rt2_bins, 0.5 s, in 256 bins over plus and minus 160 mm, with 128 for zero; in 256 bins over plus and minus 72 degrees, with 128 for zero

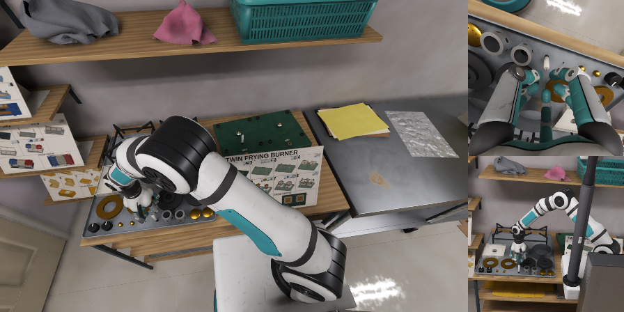R 373 486 107, 0 -1 -100, 59 81 -1, 28, tips 0 -22 146, 21 -6 146, 13 18 146, -12 17 146, -21 -7 147. Base. Camera 14 181 895, 59 -8 -81, -14 -99 0

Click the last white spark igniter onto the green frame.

0 122 127 117 129 128 129 211 128 128 128 128 128 128 128 128 128 128 128 128 128 128 128 128 128 128
